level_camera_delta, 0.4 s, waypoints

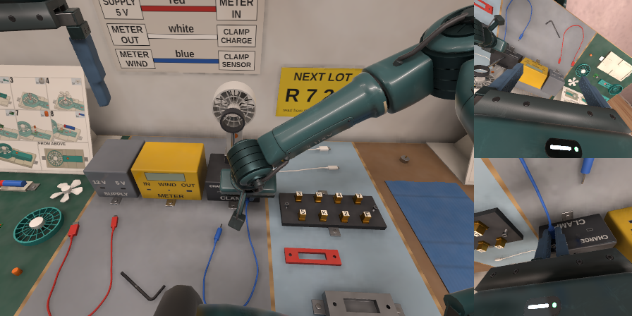R 24 447 358, 2 91 40, -100 0 4, 11. L -218 126 239, 0 100 0, -98 0 -21, 110. Base. Camera 496, 0 67 74, 100 0 0

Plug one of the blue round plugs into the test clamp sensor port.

R500500503502500500489 L500500501500500500500 B501499500
